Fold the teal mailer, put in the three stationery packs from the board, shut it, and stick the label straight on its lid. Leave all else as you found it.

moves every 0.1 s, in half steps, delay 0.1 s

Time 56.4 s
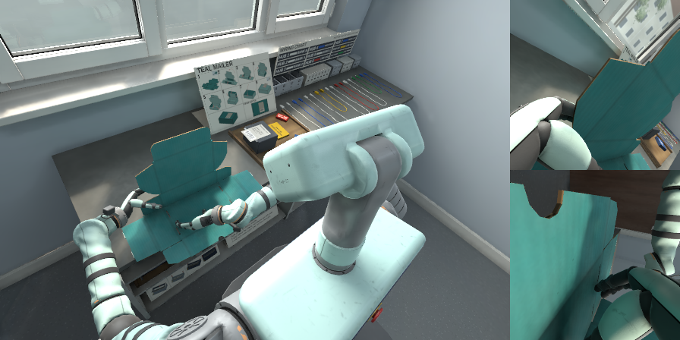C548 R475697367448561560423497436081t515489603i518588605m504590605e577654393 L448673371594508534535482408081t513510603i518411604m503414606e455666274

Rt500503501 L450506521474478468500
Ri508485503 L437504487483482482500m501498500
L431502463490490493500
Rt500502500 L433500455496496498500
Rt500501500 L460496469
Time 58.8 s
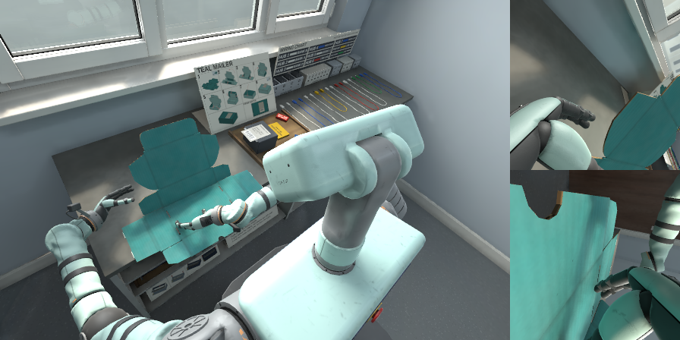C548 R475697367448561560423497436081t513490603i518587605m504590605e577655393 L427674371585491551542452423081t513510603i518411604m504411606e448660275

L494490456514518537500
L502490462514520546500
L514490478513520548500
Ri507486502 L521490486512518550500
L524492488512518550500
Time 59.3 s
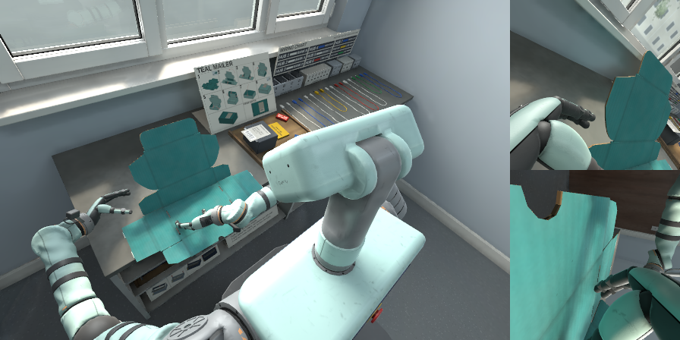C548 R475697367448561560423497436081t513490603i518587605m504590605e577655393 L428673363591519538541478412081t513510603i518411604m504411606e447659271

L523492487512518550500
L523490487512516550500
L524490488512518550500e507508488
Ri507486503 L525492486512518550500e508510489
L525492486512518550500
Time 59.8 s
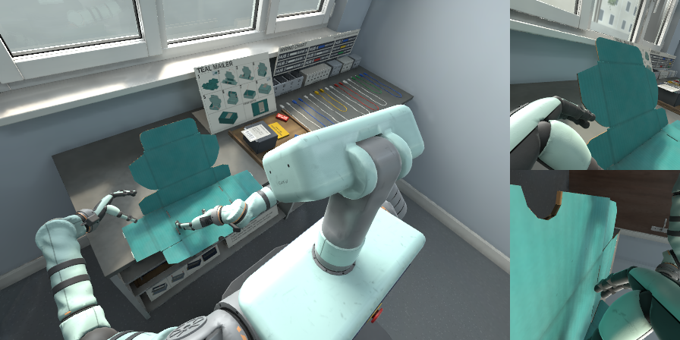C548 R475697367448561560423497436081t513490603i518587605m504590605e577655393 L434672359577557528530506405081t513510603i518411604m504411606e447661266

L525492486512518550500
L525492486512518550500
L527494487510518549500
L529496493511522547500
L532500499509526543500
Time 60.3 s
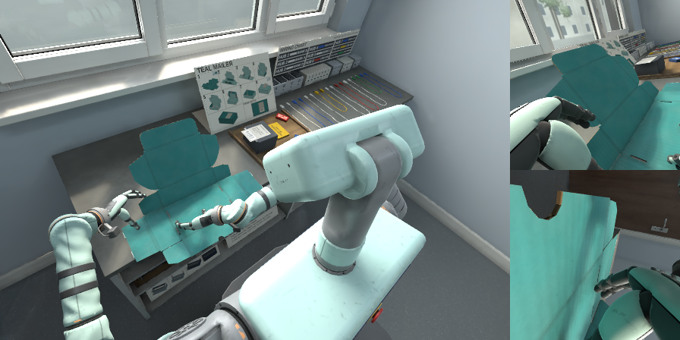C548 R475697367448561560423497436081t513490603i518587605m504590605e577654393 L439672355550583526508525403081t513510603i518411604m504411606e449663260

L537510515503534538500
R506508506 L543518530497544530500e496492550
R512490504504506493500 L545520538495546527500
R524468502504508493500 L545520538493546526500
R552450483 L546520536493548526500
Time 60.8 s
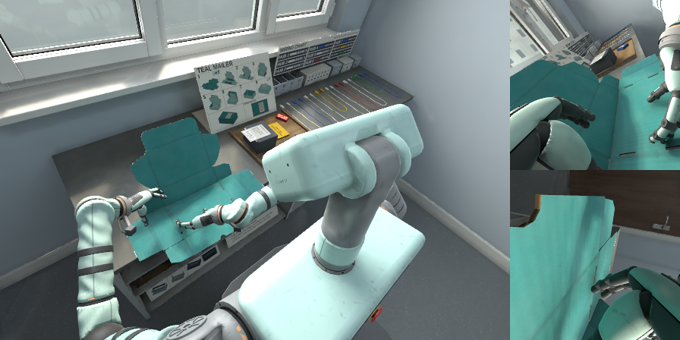C548 R477695367451562561421498438081t513490603i523579607m504590605e577654393 L450677361525596513461522410081t513510603i518411604m504411606e449662268

R580444457504500500500i499506499e544496510 L547520534495548527500
R591466435508490506500i496513498 L550520534495546527500
R590494421512482511500i495514497 L553524537495544527500
R589508414516478513500i495509498 L565542548497532519500
R582514419516478513500e560524478 L572554552499518511500
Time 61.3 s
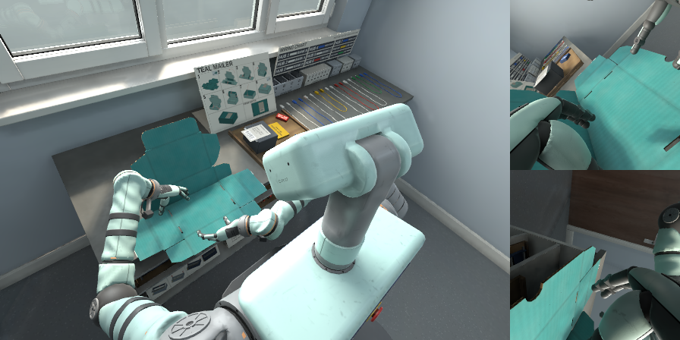C548 R498687352443554561427499432081t513490603i521586605m504590605e590657393 L462685372503600501424503436081t513510603i518411604m504411606e450657286

R558528443509484509500 L550544534501508507500
R530544469504490505500 L519528510504502505500
R511566483 L504522500505498503500
R506580489e508520477 L501520498505498503500
R503554495 L504520497505500503500
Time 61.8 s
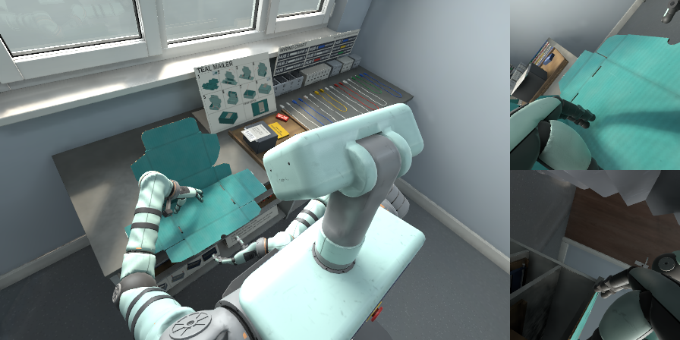C548 R508700341433547558434500425081t513490603i518587605m504590605e601663386 L471695378497600502420499440081t513510603i518411604m504411606e458660294

L505520498505500503500
hold
L501514498m500498500
R499500502
Lm500497501
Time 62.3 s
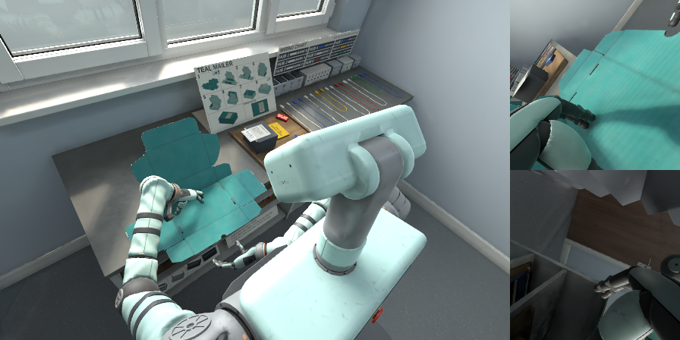C548 R509704341433547558434500424081t513490603i518587605m504590605e602664384 L471697378497600507420502440081t513511603i518411604m503412605e459662292

Re493496505
Re466482525
Re433466544 Lm500496501
Re416456546
Re409452538
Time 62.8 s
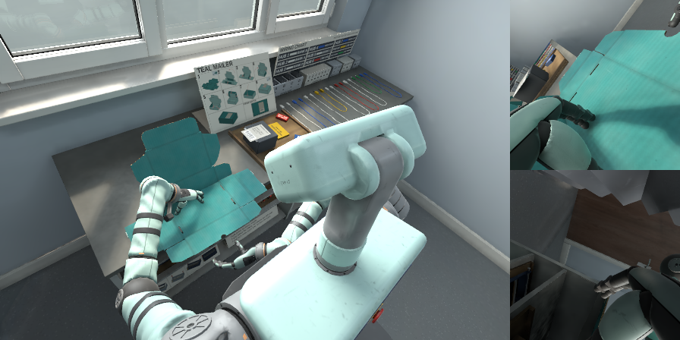C548 R509705341433547558435500424081t513490603i518587605m504590605e594661389 L471697378497600507420502440081t513511603i518411604m504412605e459662292

Re407450530 Lm500495501
Re405450520
Re405450508
R491496516501508498500e431462502 Lm499494501
R478494536501518498500e474482502
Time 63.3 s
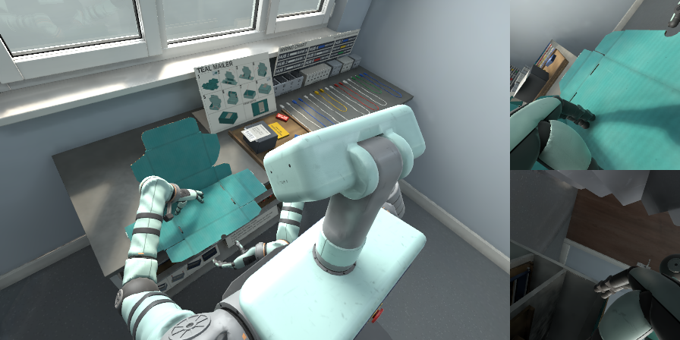C548 R508704341433546558434500425081t513490603i518587605m504590605e569647396 L471697378497600507420502440081t513511603i518411604m504412605e459662292

R470492547498524499500e501496503 L501512498495500504500
R469492549498526499500e507500504
R479484534500520500500e505498503 Lm499494500
R493468512 L503514499
R501458503m498499500
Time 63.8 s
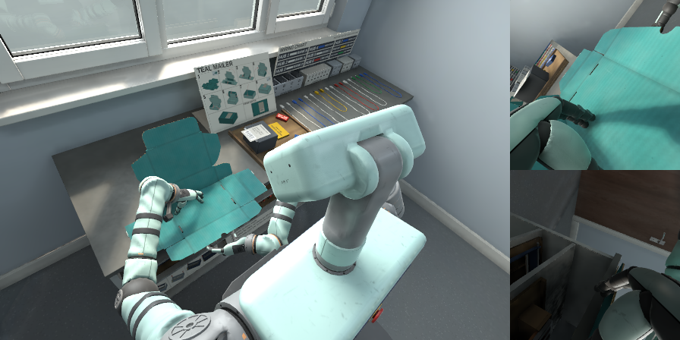C548 R502703352446547569421500438081t513490603i518587605m505590605e566645397 L471697378497600508420502440081t512510603i518411604m503409606e459662292

R499456502 Lm501497500
R494456506
R493458510e494472515 Lt502501500m502498500
R490462515m496501500 Lm502499500
R485464519
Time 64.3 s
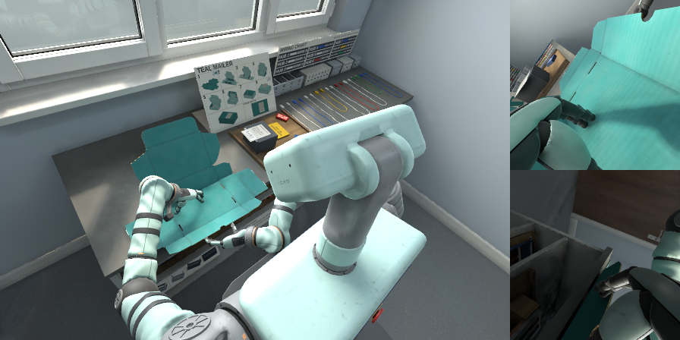C548 R501691353446547570421501439081t513490603i518587605m506589605e567639400 L471696378497600508420502440081t511511603i518411604m502408605e459662292

R482468525496500500500 Lt503500500m503499501
R479474530491502495500 Lm503499501
R476478532484502492500m495501499 Lm503500501
R472482535478502486500m494501499e494430520 Lt503500500
R472488535475502482500m494500500e493426517 Lt503500500i499500500m503501501
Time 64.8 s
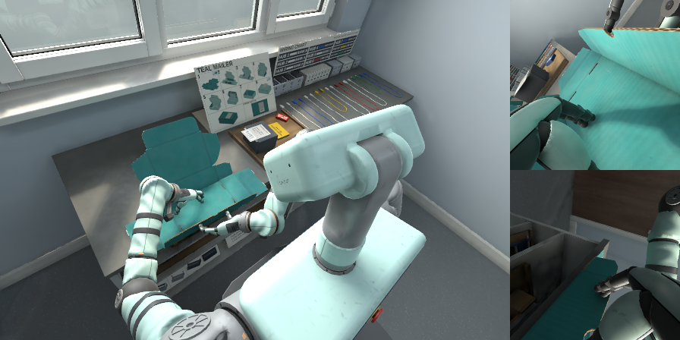C548 R496685360449556565421501438081t513490603i518587605m506590605e566628405 L471697378497600507420502440081t512511603i518411604m503408605e459662292

R474494536475502482500m494500500e496434512
R474500536475502484500m494500500e497444510 Lm503502501e508504506
R474506536473502483500
R477514535474502481500
R479518532476502481500m498499501 Lt503499500i501500500m504503502
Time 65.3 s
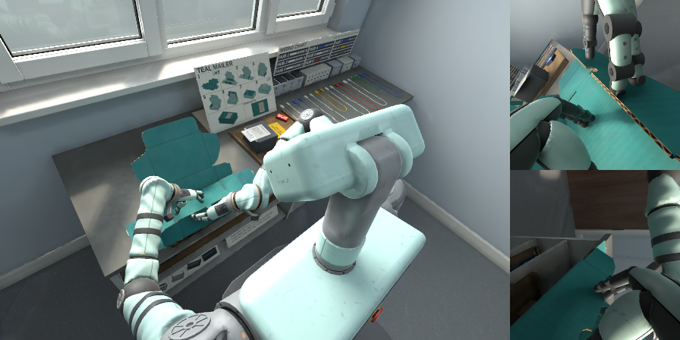C548 R489686369461578550421500439081t513490603i518588605m500591604e564611408 L471697378497600507420502440081t513511603i517411604m503408605e460663292

R490510515489502492500m500499501
R509492491510500507500m501499501 Lt503498500
R521486477521502516500m500499501 Lt503497501m504504502
R526488469525502518500m502498501 L502512496t503496501
R530494466528500520500m501498501e499550493 Lt503495502m503505502
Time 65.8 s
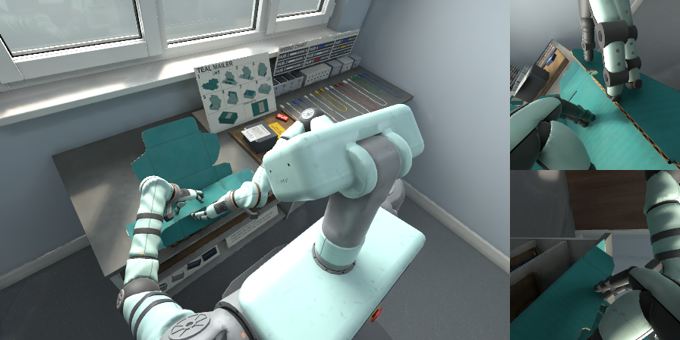C548 R490685368459575552421500439081t513490603i518588605m500591605e565610408 L471697378497600507420502440081t514511603i518411604m503408605e460663292

R531500464528500520500 Lt501494502
R529504463526500519500m501498501 Lt501494502m503505502
R529510463525500520500m502498500 Lt501494501m503506502
R528514465521502516500m502499500
R526518469513502509500m502500499e500554479 Lt500495500
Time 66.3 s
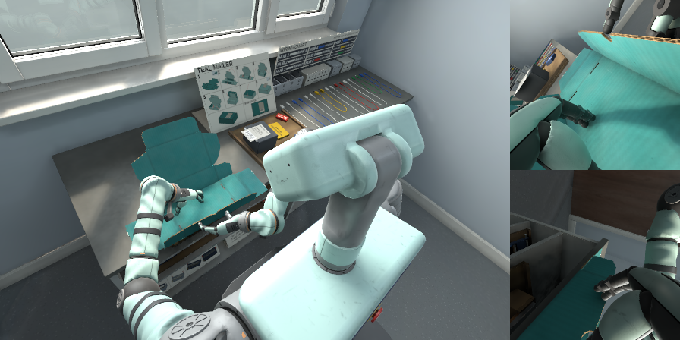C548 R497685359447552568421500439081t513490603i518588605m502589606e566628405 L471697378497600507420502439081t514510603i518411604m503409605e460662292

R523500474493500496500m501501499 Lt500497500m503507502
R522468480473500479500
R518450487460504474500e507438524 Lt499498500
R513452489458514477500e506446519 Lm503507502
R506466494462526486500e505482507 Lm503508502
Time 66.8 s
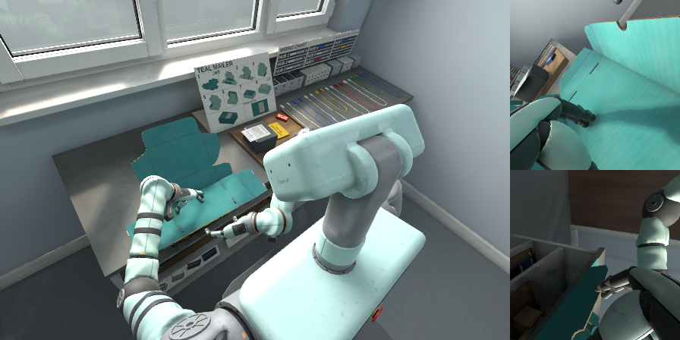C548 R503681353457569558419498441081t513490603i518588605m503589605e567627405 L471697379497600507420502439081t514509603i518411604m503409605e460662292

R498482499468538496500e505520496
R495494502471546503500e504546488 Lt499498500
R494496503472548505500 Lt499497500
R494496503473546504500 Lt498497500
R493496501473546504500 Lm504508502
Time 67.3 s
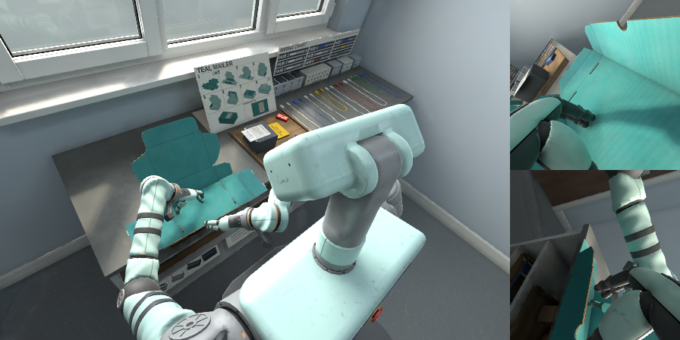C548 R503678352478586546403487479081t513490603i518588605m503589605e569633404 L471697379497600507420502439081t514508603i518411604m503409605e460662292

R493496501475548505500e498550474 Lm504509502
R494496503475548505500
R495494504475546505500
R495496504473546504500
R494496503473546504500e499550463
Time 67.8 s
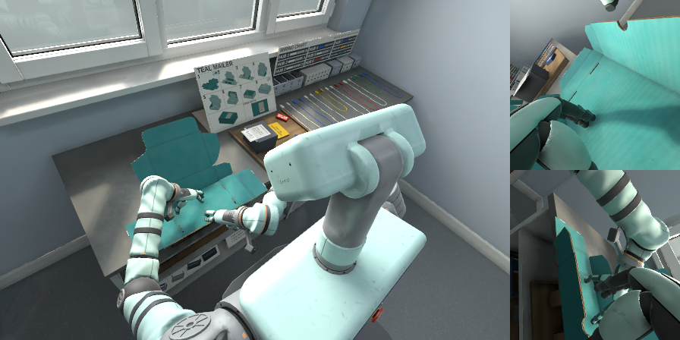C548 R502677353493596529405485527081t513490603i518588605m503589605e569647396 L471697379497600507421502439081t513508602i518411604m503409605e460662292

R495496504475546505500 Lm503510502
R495496504475546505500
R495496504475548505500e499550447
R492504507473544499500
R487516516470538493500
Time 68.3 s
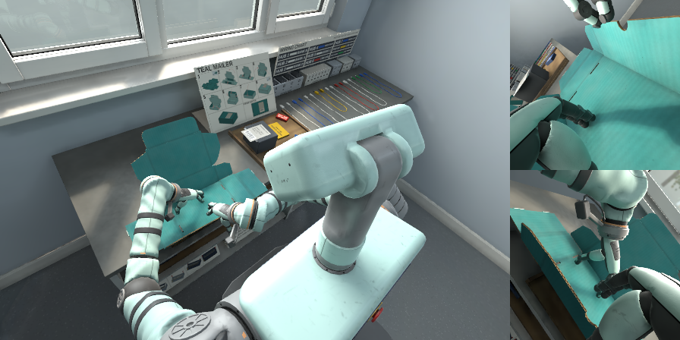C548 R500677353497600507425493565081t513490603i518588605m503589605e570662383 L471697379497600507421502439081t513508602i518411604m503410605e460662292

R478534529466526484500
R468550542463512476500
R473542538472502480500 Lm504511502
R486516518486500492500
R498500504
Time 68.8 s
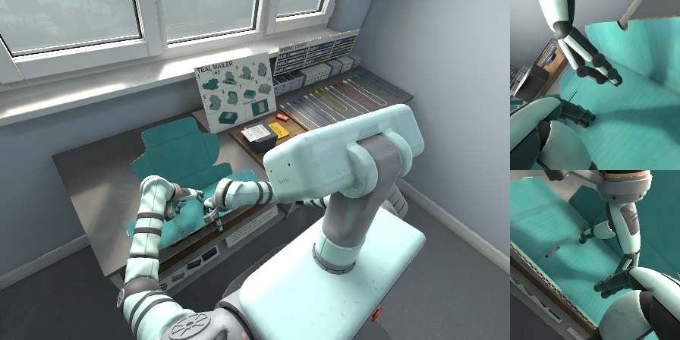C548 R494687361513596475441528576081t513490603i518588605m503589605e568663380 L471697379497600507421502439081t513508602i518411604m504410605e460662292

Lt498498500
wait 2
Lm502509502
hold
Lm501507502
Lm500506502
Lm500505502
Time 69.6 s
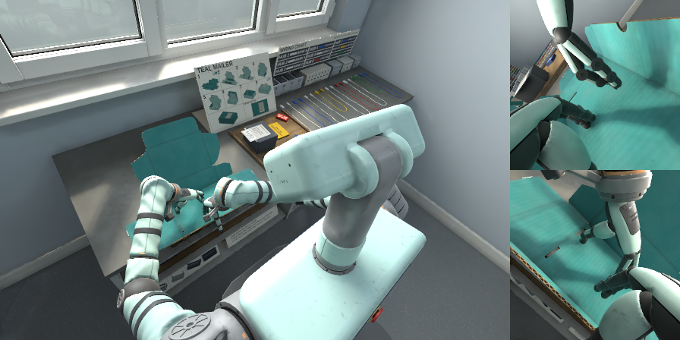C548 R494687361513596475441528576081t513490603i518588605m503589605e568663380 L472697378497600507420502440081t512507602i518411604m505413605e460663292

Lt500499501
Lm500504502
Lm499504502
Lt501499500m499503502
Lm499502502
Lm499501502
R499500502 Lt502499500
R495506509494500494500 Lm498501501
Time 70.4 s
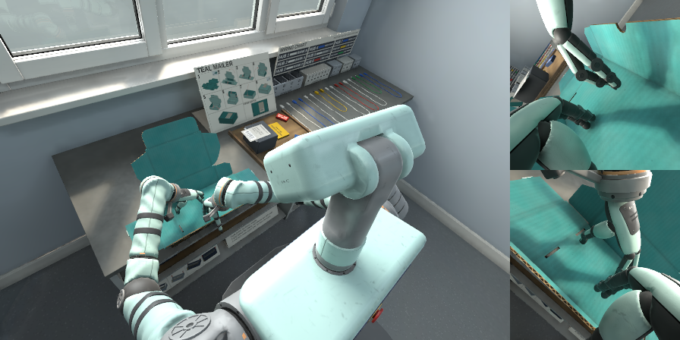C548 R494687361513596475441528576081t513490603i518588605m503589605e568663380 L472697378497600507420502440081t512506603i518411604m505413606e460662292

R491512518488500489500 Lt502500500m498500501
R489514521483502489500
R490516519485502490500 Lt503500500m498499501
R494520511490500493500
R499522502 L498510499m498498501
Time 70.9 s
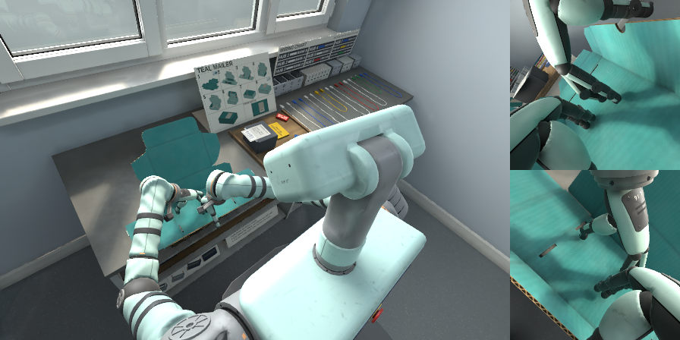C548 R492691364520591465445540573081t513490603i518588605m503589605e566662381 L472697378497600507420502440081t512506603i518411604m504413606e460662292

R504518497 L498492499
Rm501503501 L493474496t501501501m498498501
Rt500505502m501503502 L466472475500498504500t499503501m500499500
Rt500507502m501504502 L439480449504500505500t498504501m501500499
Rt500509503m501505502 L427486438506500506500
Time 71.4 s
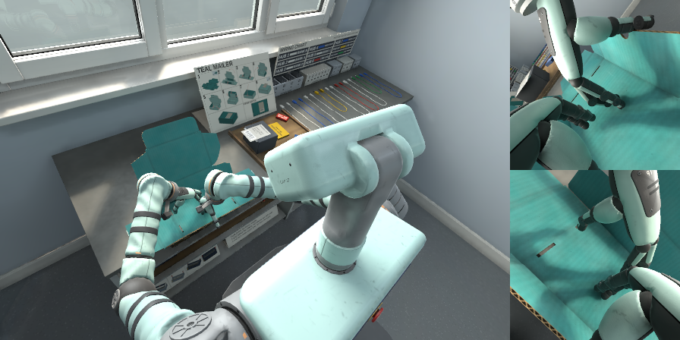C548 R491692365521591465445540573081t513484601i518588605m503586604e566662381 L468693376495600506420500440081t515508603i518411604m502410607e457661290

Rt500510504m501506502 L423488436504500505500e472500442
Rt500512504 L424488439504500505500
Rt500512504m501506501 L424490443504500505500
Rt500511503 L423492454505500503500
Rm501508501 L422494467
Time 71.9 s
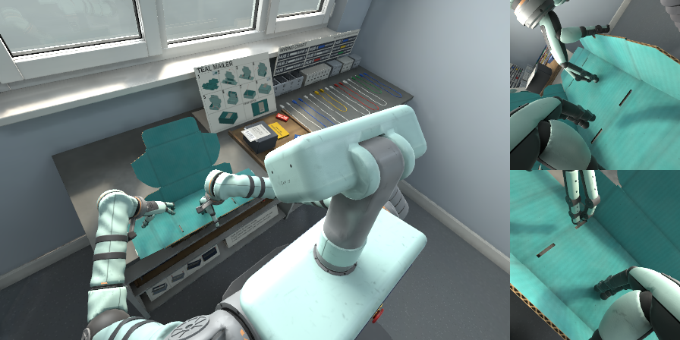C548 R492692365520592466445540573081t513488603i518588605m503587606e566662381 L447690359490599512420500440081t513511603i518411604m503411606e449661273

Rm501508500 L414494486
Rm501508500 L408494503499500502500
Rm502509499 L411496527
L420498552
Rm502510499 L434498572
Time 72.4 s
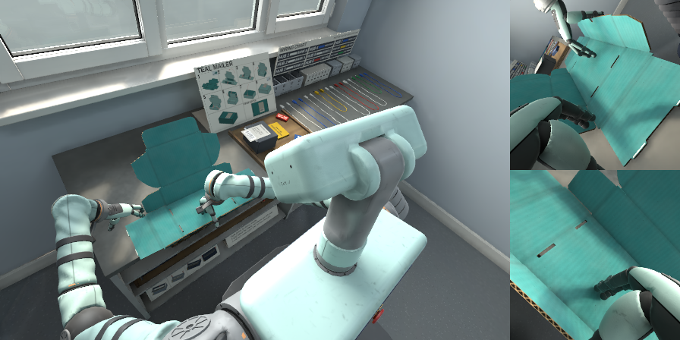C548 R492691365520592466445539573081t513491603i518588605m503587606e566662381 L423689356490599514420501440081t513510603i518411604m503411606e442653276

Rt500506502 L457498581
Rm502511499 L492498578
L522496564
Rm502512498 L522496539
Rm502512498
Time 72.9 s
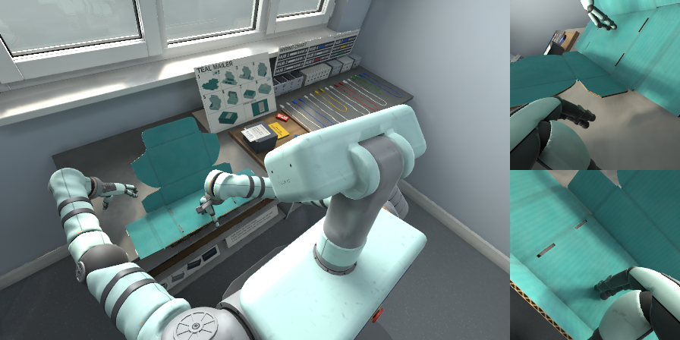C548 R492692365520592466445540573081t513488603i518588605m503587606e565662381 L415689374491599514420501440081t513510603i518411604m503411606e444637302

Rm502512498
Rt500509503m502512498 L500500500
Rm502513497
hold
Rt500510503m503513498 L499502502
Rm503513498
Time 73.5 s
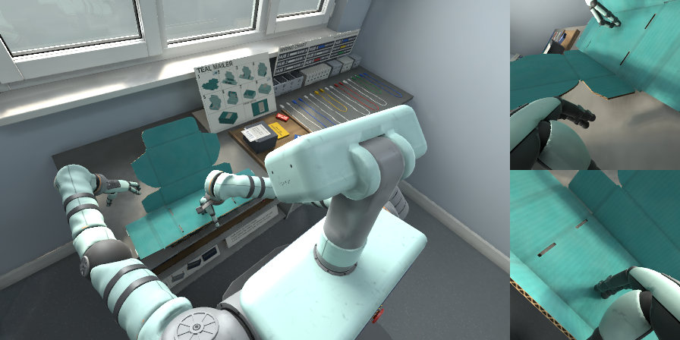C548 R492692365520592465445540573081t513489603i518588605m503589605e566662381 L416689377489598514420500440081t513510603i518411604m503411606e445636303

L501500503
hold
Rm503514498
hold
L508504493
L527514480
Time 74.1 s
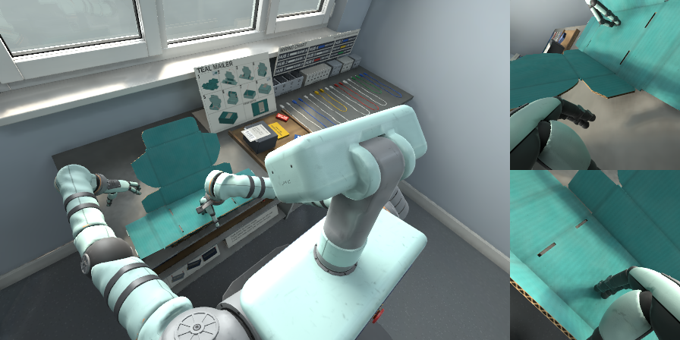C548 R492692365520592465445540573081t513489603i518588605m503589605e565662381 L416689377489598514420500440081t513510603i518411604m503411606e445636304

Rt501510502 L539518469
Rm503515497 L544518465
L541508465
L535490464i500499500
Rt500505501m503516497 L537476470
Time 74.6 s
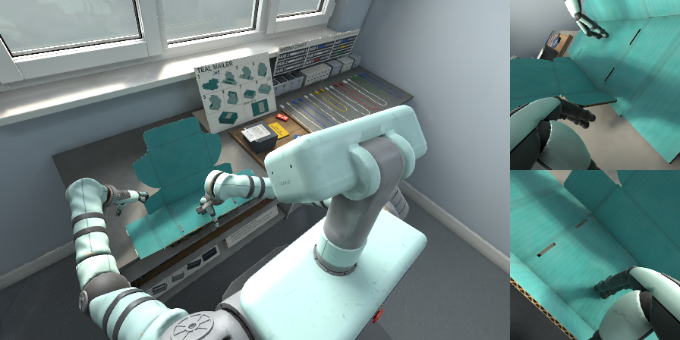C548 R492692365520592466445540573081t513493604i518588605m503588605e566662381 L426692369489598514420499440081t513510603i518412605m503411606e445651289

L542470477
Rt500504501 L547472489
Rm503517497 L549476501i500498500
L552482514i500499500e512512507
Rt500504501 L551490527
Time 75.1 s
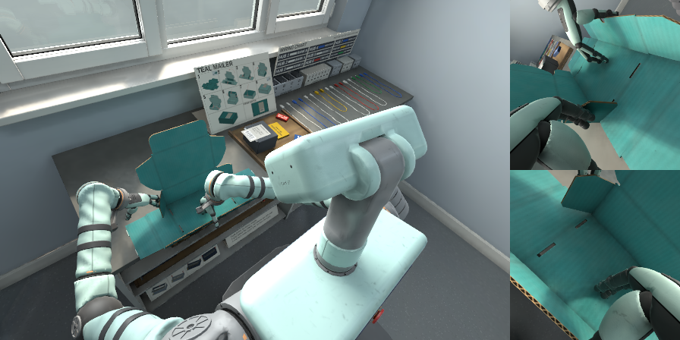C548 R492692365520592466445540574081t513493604i518588605m503588605e566662381 L438686364489598514420499439081t513510603i518411604m503412606e445655279

Rt500503500m503518496 L545498535m501498499
L539506541m501497499
Rt500501500 L522506527
Rm503519496 L497496496i500501500m500497499
L479492475
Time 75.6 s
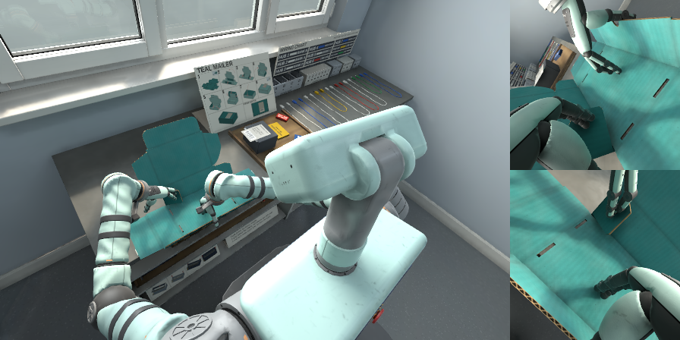C548 R492692365520592466445539574081t513494604i518588605m504588605e565662381 L449685372489599513420500440081t513510603i518410604m504411605e449657286

L469494470
Rm502520495 L465500472m499499500
Rt500501500 L464502478m499500500
L462506486m500501501
Rm502521495 L460512490
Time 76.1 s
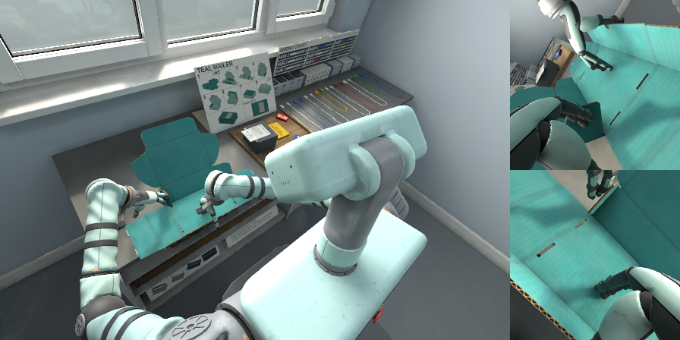C548 R492692365520592466445539574081t513493604i518588605m504588606e566662381 L441685365489598514420500440081t513510603i518411604m503409605e446656280

L475514471503500504500
Rm503522494 L504514434508500506500m500501500e509534423
L521512405511500508500e520544391
L524510395513500509500e527538378
Rt499501500m503523494 L525508393513500509500e533526379
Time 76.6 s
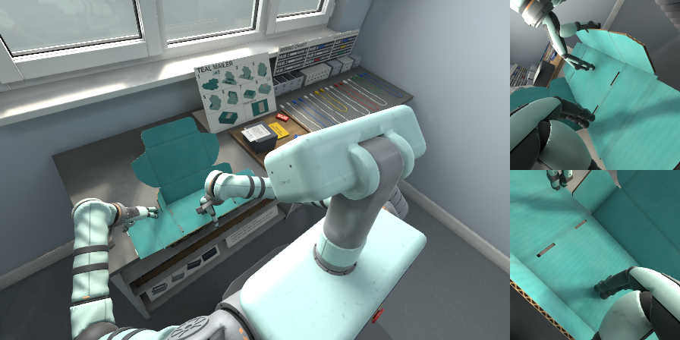C548 R492692365520592466445539574081t513494603i518588605m504588606e565662381 L437688354486597518420500440081t513510603i518411604m504410605e447661265

L524504395510500507500e538516382
Rm503523493 L533502400506500506500e540508392
L547502407e544502401
L564500436e540502429
Rm503523493 L578500478e535510469
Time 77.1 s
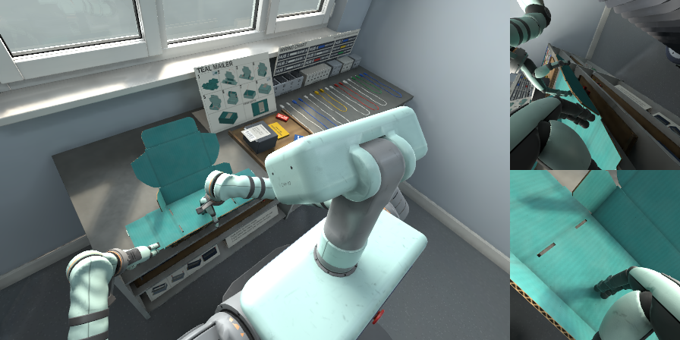C548 R492692365520592466445539574081t513494603i518588605m503588605e565662381 L445689325478594528421499439081t513510603i518411604m504411605e458665233

Rm503523493 L566500504e523514494
Rt501500500m503523493 L530498507
hold
L499500502
hold
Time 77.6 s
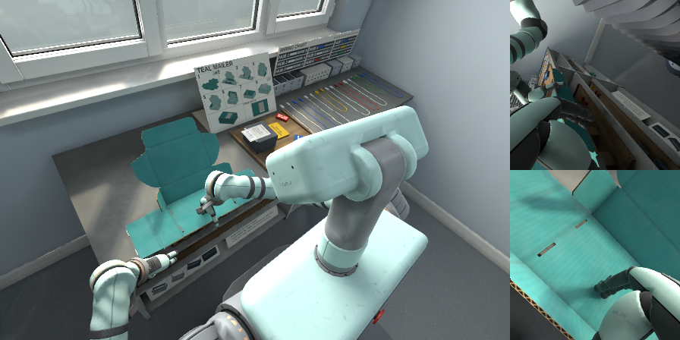C548 R492692365520592466445539574081t513494603i518588605m503589605e565662381 L459689320478594527421499439081t513510603i518411604m504411605e463667229

hold
Rm503524492
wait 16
L495506522
L488514544
L483510548
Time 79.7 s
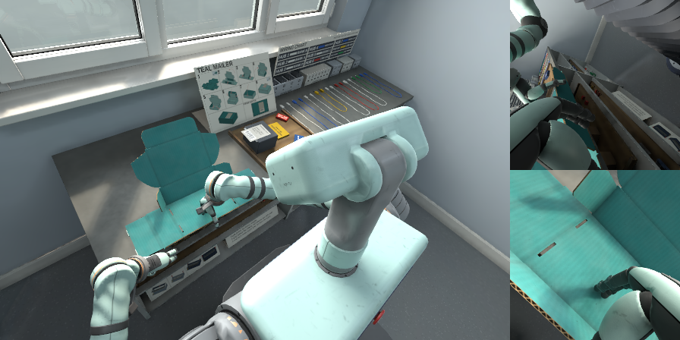C548 R492692364520592466445539574081t513494603i518588605m503589605e566662381 L458690323479594527420500440081t513510603i518411604m504411605e463668231

L480500546
L480490546e480500546
Rt499499500 L482482547e481498549
Rt499497500 L491480547m499499500e481498549
Rt499496500 L501482548500500500500e486498547
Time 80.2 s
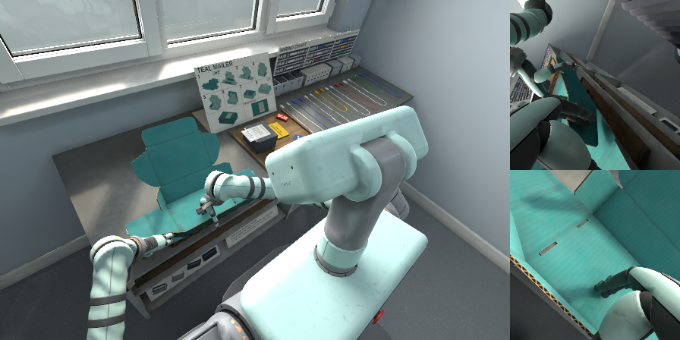C548 R492692365520592466445539574081t513494603i518588605m503590605e566662381 L454690334479594527420500440081t513510603i518411604m504412605e458668244

Rt500497500 L512486550
L522490548
L530494541m499498499
Rm504521494 L538496534
L543500525m499497499
